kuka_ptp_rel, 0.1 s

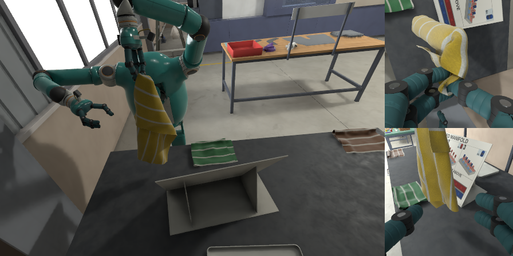R joints 61 95 -45 125 139 -24 48, 442 -142 303, 41 85 -34, 90 -43 0, 60, tips 0 -39 145, 12 38 146, -12 37 146. L joints 138 45 -78 71 -69 103 48, 474 56 483, 32 0 -95, 93 -18 32, 0, tips 0 6 143, 12 -7 146, -12 0 145. Torso joints 479. Base. Camera 1106 248 720, -79 -3 -61, 3 100 -9

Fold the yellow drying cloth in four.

R: PTP_REL {A1 0.36, A2 -0.09, A3 -0.28, A4 0.07, A5 -0.42, A6 0.07, A7 0.46}
R: GRIP(59.7)
L: PTP_REL {A1 -0.05, A2 0.21, A3 0.02, A4 0.17, A5 0.02, A6 -0.03, A7 -0.02}
SET_base({forward 0.0, left 2.1, turn_left 0.00})
